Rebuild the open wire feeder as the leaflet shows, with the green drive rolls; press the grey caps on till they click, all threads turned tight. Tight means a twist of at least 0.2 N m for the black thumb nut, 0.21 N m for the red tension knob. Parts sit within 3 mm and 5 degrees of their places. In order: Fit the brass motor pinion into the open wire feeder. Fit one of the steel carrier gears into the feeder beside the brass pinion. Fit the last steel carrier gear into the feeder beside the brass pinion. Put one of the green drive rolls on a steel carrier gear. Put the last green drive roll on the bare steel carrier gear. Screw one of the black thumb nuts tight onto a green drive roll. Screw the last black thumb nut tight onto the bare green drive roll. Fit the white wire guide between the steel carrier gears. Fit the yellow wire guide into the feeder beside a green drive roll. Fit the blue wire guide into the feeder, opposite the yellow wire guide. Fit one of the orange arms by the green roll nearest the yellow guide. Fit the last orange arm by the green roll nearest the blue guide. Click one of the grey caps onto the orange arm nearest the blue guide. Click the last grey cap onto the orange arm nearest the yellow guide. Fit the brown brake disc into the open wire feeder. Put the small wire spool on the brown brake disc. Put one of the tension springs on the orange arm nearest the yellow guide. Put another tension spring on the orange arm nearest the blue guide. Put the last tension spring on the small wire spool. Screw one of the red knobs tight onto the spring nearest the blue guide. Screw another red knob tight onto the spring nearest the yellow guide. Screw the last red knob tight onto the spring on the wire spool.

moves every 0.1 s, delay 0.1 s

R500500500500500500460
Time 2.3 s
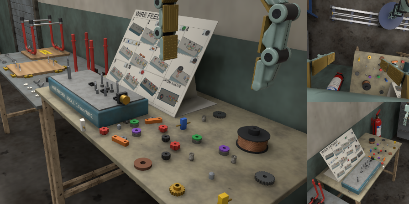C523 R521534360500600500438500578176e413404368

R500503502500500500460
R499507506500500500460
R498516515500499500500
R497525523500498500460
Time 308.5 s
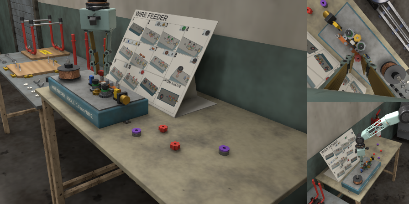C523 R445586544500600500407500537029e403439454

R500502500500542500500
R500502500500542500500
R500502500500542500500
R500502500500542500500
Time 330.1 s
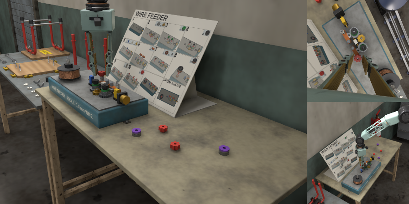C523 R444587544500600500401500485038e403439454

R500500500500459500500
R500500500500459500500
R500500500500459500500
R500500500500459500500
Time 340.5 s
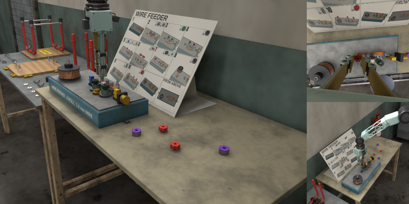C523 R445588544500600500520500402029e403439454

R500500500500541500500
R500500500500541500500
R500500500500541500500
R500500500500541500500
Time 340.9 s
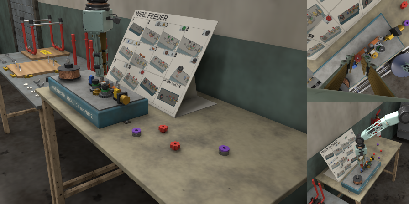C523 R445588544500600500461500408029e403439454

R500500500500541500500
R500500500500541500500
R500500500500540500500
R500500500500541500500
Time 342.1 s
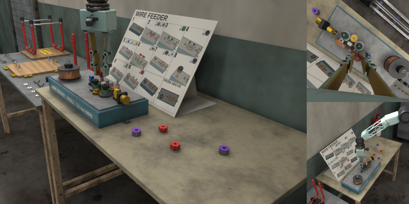C523 R445588544500600500416500554029e403439454

R500500500500542500500
R500500500500542500500
R500500500500543500500
R500500500500538500500
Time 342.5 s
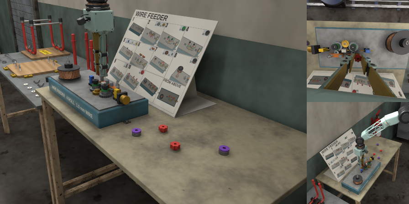C523 R445588544500600500468500595029e403439454

R499500500500522500500
R499500500500508500500
R500500500
hold
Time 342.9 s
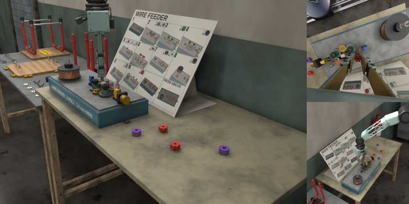C523 R445588544501600500479500598028e402439454

hold
R500500500500518501500
R500500500500534500500
R500500500500531500500
R499500500500515500500
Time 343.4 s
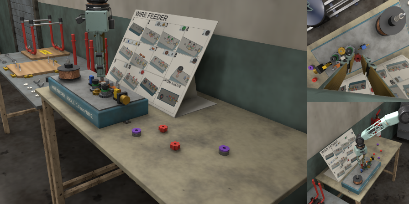C523 R445588544500600500508500600029e403439454

hold
R500500500
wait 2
R500500500500501500513
hold
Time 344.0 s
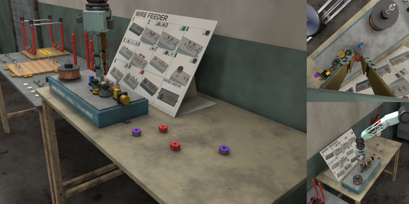C523 R445588544500600500514500599029e403439454

hold
hold
hold
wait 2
R500499500
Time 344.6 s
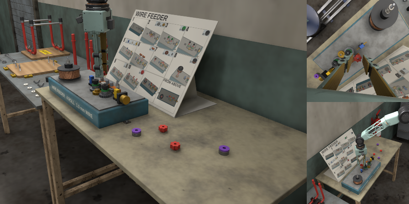C523 R445588544500600500515500599042e403439454

R500497500
R500491500
R501483499500499500500
R504470495500497500500
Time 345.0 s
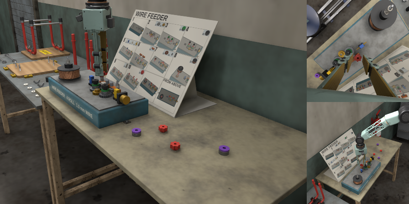C523 R445584544500600500515500599042e402437453

R510463489500495500500
R521467478500490500500
R530479469499485501500
R535495463499482501500
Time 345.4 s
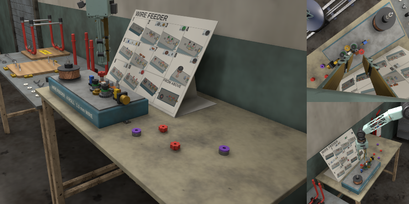C523 R453571536501600501500499600042e405429444

R536506462499481501506
R536515461499480500500
R537519462499481500500
R536520461499481499500
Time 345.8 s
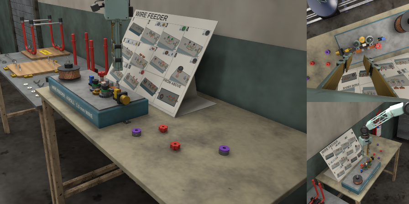C523 R468576520499600501472499596048e415427437

R536520461499481499500
R536520461499481499500
R536520462500481499500
R536520462500481499500
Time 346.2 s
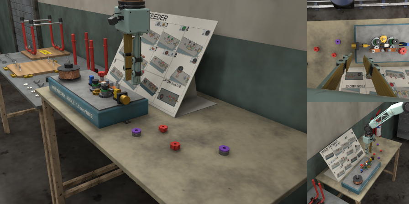C523 R486586502499600501443499582048e425429430

R536520461499482499500
R536521461499482499500
R535523463499482499500
R531525466499483499500
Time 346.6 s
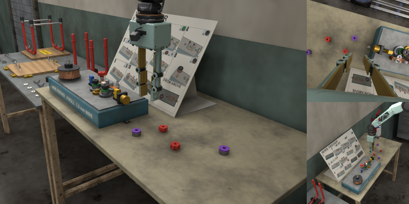C523 R499594488499600501425499566048e437432424

R526529472499486499500
R519528480500490499500
R511524488500494498500
R505518495
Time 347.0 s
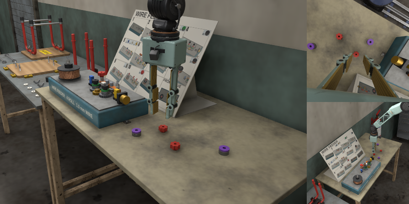C523 R508605479499600501415499553048e446439422

R501511498
R500505500
hold
hold
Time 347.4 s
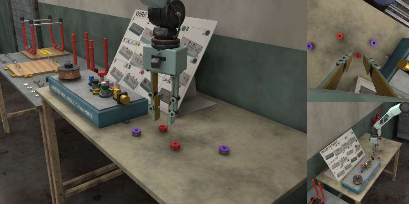C523 R508608479500600500415500553048e446440423

hold
R500505500
R500510500
R500516500
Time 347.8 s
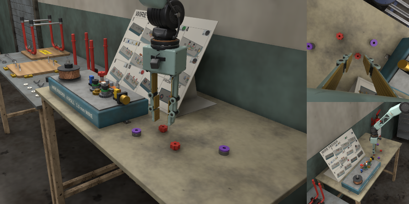C523 R508610479500600500415500553048e447441423

R500518500
R501515500500500500500
R500510500
R500504500
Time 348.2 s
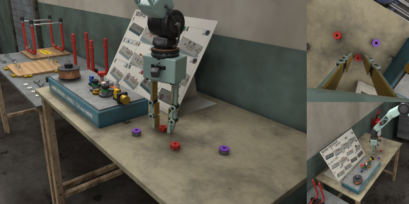C523 R509616479500600500415500553048e449445425

hold
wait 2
R500500500500500500460
R500500500500500500460
R500500500500500500460
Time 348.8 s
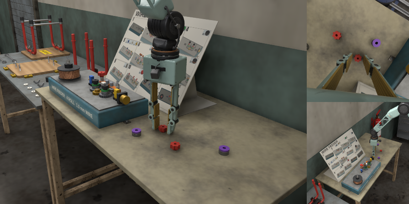C523 R508617479500600500415500553046e449445425

R500500500500500500460
hold
hold
hold
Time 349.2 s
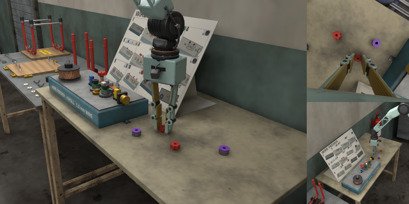C523 R508617479500600500415500553029e449445425

hold
R500493500
R499485501500499500500
R496472503500498500500
R493464506500496500500
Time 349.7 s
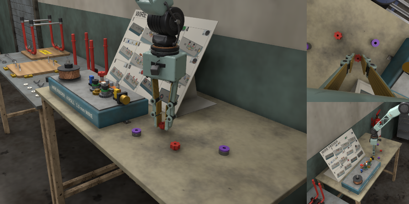C523 R507609480501600501414500551029e446441424

R487456512499491501500
R482456518499487501500
R477464523499484501500
R474472526499482501500
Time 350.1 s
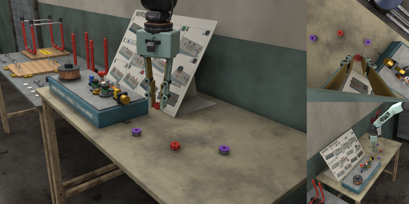C523 R501593486501600500407501536029e437431423

R473481527499481501500
R473485527500481501500
R472487526500481501500
R472489526501481501500
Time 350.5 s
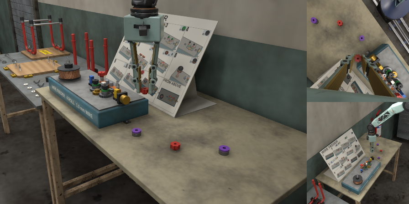C523 R487585498501600499400501506029e428428427

R473490526501481501500
R473489526500481501500
R473488526500481501500
R473489526500481501500
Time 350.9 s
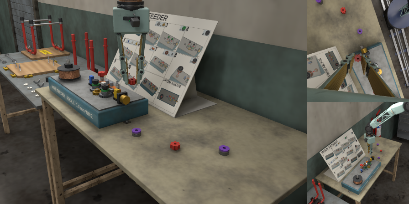C523 R477581508501600499402500481029e420426432

R474491525501482501500
R476493523501484501500
R481498519501487501500
R485503515501490501500
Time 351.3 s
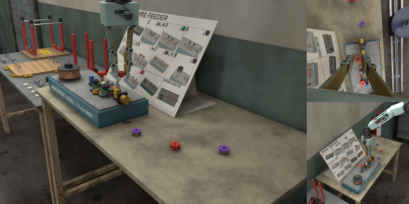C523 R467578517500600500409500458029e414426436

R491507509500493501500
R495507504
R498505501501499500500
hold
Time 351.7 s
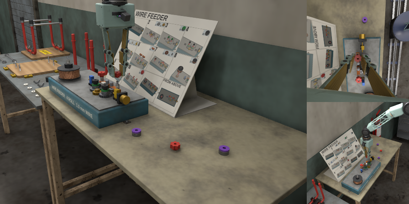C523 R464581519500600500412500452029e413428438

R500500500
hold
R500501500
R500504500
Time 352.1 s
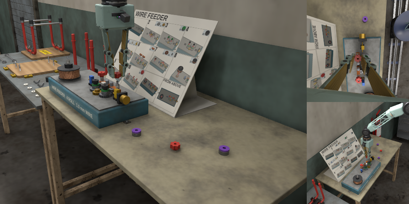C523 R464581519500600500412500452029e413427438

R500508501
R500512501
R500513500
R500510500
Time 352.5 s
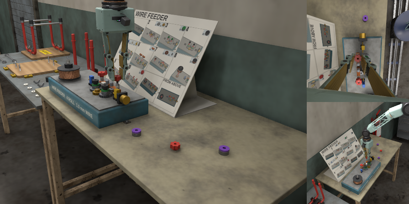C523 R464585520500600500412500452029e414430440

R500507500
R500503500
hold
hold
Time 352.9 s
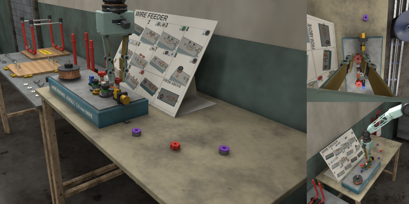C523 R464586519500600500412500452029e414430440

R500503501500517500500
R500503501500534500500
R500503501500541500500
R500503500500542500500
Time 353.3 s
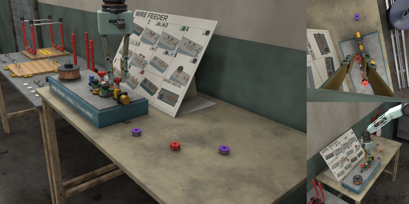C523 R464586519500600500401500489029e414430440

R500503500500542500500
R500503501500542500500
R500503501500542500500
R500503501500542500500
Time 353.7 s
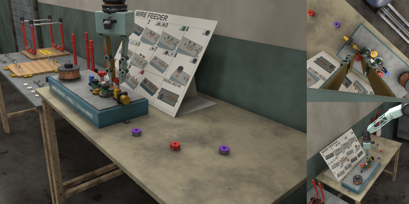C523 R464586519500600500412500548029e414430440

R500503501500542500500
R500503500500542500500
R500503501500542500500
R500503501500542500500
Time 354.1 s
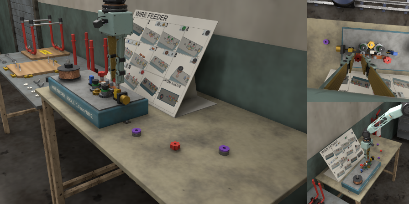C523 R464586519500600500456500590029e414430440

R500503501500542500500
R500503501500542500500
R500503501500542500500
R500503501500542500500
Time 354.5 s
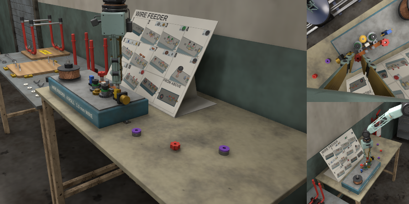C523 R464586519500600500516500599029e414430440

R500503501500541500500
R500503501500542500500
R500503501500542500500
R500502501500542500500
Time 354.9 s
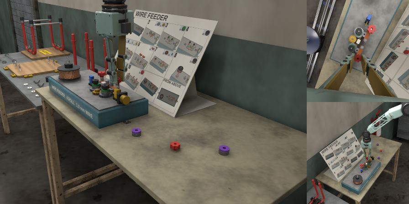C523 R464586519500600500569500572029e414430440

R500502501500542500500
R500502501500542500500
R500502501500542500500
R500502501500541500500
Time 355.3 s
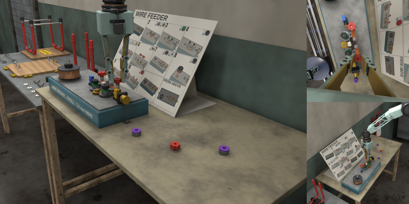C523 R464587519500600500598500519029e414430440

R500502501500541500500
R500502501500539500500
R500502501500525500500
R500502501500510500500
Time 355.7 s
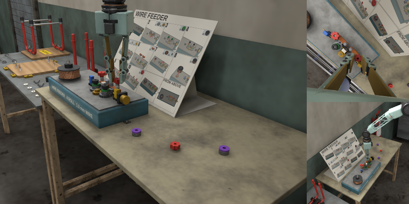C523 R464587519500600500595500469029e414430440

hold
hold
R500502501500497500510
R500502501500492500500
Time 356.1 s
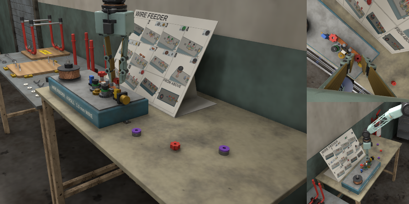C523 R464587519500600500595500470030e414430440

R500502501500479500500
R500501500500466500500
R500499500500460500500
R500500500500459500500
